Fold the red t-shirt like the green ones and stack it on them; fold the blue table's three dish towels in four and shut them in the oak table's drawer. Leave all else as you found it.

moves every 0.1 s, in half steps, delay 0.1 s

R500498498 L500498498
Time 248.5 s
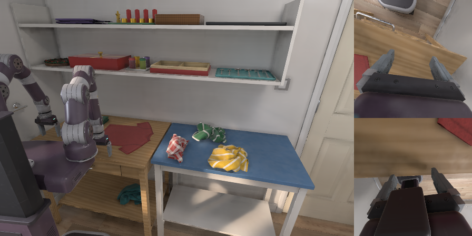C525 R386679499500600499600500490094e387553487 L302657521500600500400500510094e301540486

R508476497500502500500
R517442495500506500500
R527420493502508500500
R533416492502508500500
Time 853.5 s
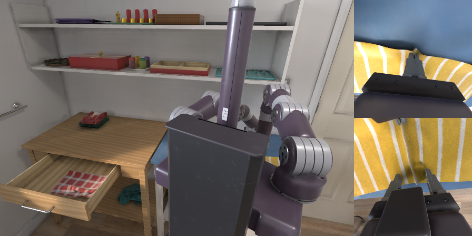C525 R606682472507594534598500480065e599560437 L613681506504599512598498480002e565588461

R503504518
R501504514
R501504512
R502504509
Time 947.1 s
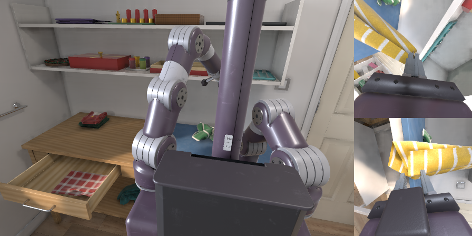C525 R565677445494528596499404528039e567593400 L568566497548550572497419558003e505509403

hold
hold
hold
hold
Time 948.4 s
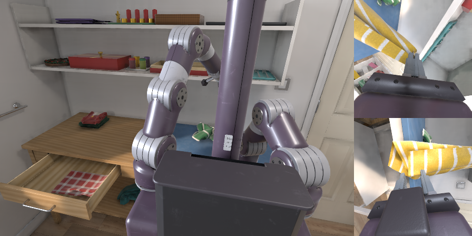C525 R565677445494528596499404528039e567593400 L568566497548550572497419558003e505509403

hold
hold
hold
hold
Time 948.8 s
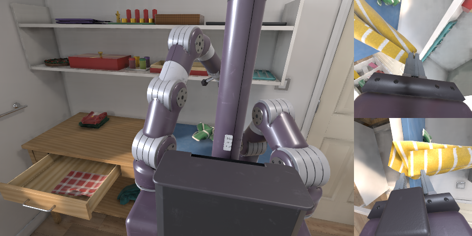C525 R565677445494528596499404528039e567593400 L568566497548550572497419558003e505509403

hold
hold
hold
hold
hold
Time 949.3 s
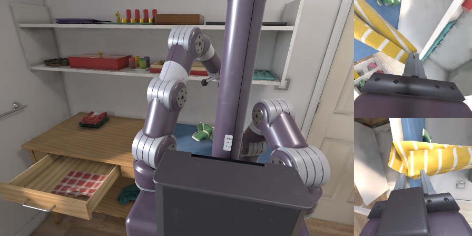C525 R565677445494528596499404528039e567593400 L568566497548550572497419558003e505509403

hold
hold
hold
hold
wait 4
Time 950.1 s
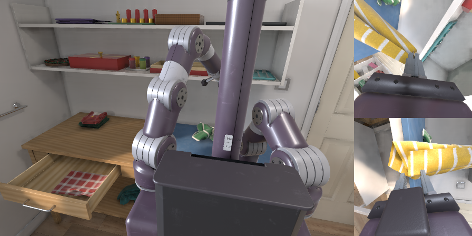C525 R565677445494528596499404528039e567593400 L568566497548550572497419558003e505509403

hold
hold
hold
hold
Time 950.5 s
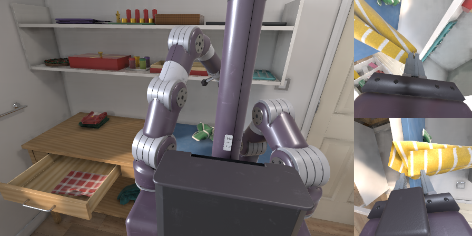C525 R565677445494528596499404528039e567593400 L568566497548550572497419558003e505509403

L504506513501500502500
L506516527
L508522535501498502500
L507522536
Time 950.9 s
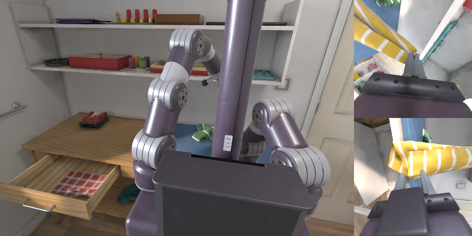C525 R565677445494528596498404528039e567593400 L569568500547550572498419558003e507511406

L506520534502498501500
L505520532
L507520531
L507520531502500501500
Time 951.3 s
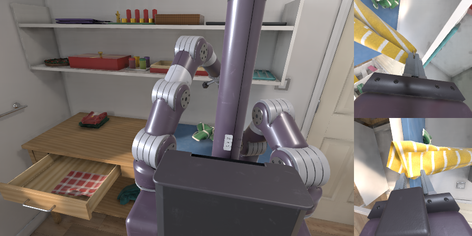C525 R565677445494528596499404528039e567593400 L570573508546551573499418558003e510517412

L504512520
hold
hold
hold
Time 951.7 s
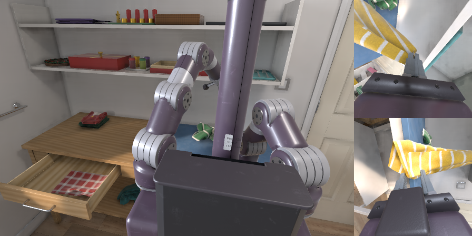C525 R565677445494528596499404528039e567593400 L572576513545550574499418557003e512521416

hold
hold
hold
hold
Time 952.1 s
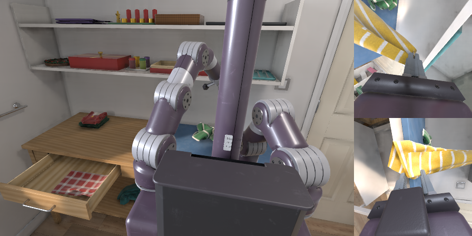C525 R565677445494528596499404528039e567593400 L571576513545550574499418557003e512521416

hold
hold
hold
hold
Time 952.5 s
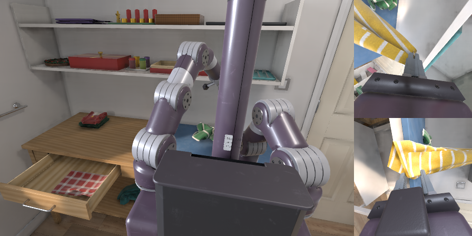C525 R565677445494528596499404528039e567593400 L571576513545550574499418557003e512520416

hold
hold
hold
hold
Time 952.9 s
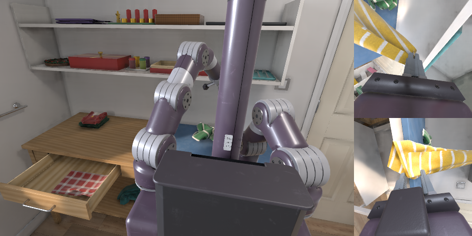C525 R565677445494528596499404528039e567593400 L571576513545550574499418557003e512521416

hold
hold
hold
hold
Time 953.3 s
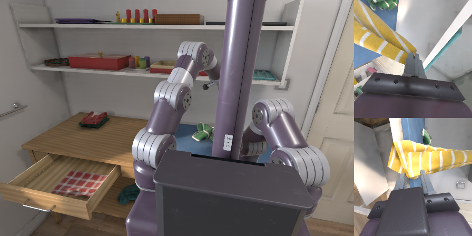C525 R565677445494528596499404528039e567593400 L571576513545550574499418557003e512521416

hold
hold
hold
hold
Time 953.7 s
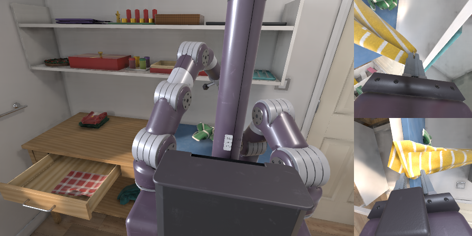C525 R565677445494528596499404528039e567593400 L571576513545550574499418557003e512521416

hold
hold
hold
hold
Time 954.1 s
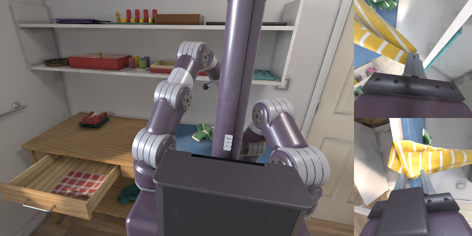C525 R565677445494528596499404528039e567593400 L571576513545550574499418557003e512521416

hold
hold
hold
hold
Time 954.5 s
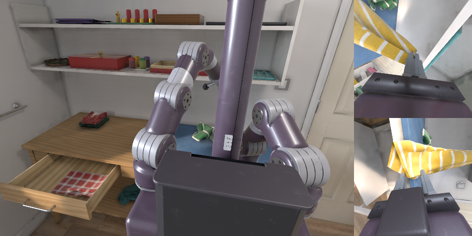C525 R565677445494528596499404528039e567593400 L571576513545550574499418557003e512521416

hold
hold
hold
hold
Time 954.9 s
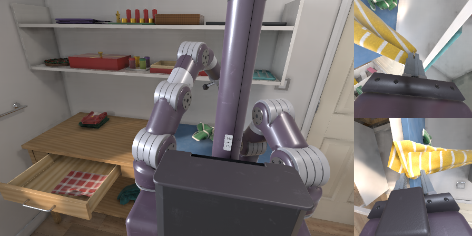C525 R565677445494528596499404528039e567593400 L571576513545550574499418557003e512521416

hold
hold
hold
hold
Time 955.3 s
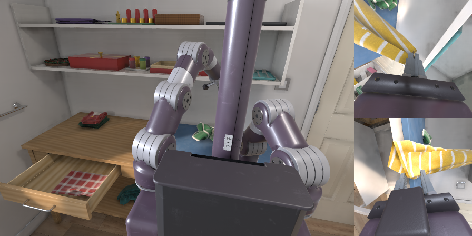C525 R565677445494528596499404528039e567593400 L571576513545550574499418557003e512521416

hold
hold
hold
hold
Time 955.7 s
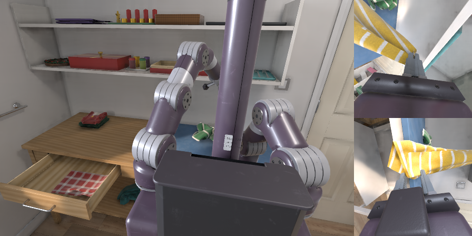C525 R565677445494528596499404528039e567593400 L571576513545550574499418557003e512521416

hold
hold
hold
hold
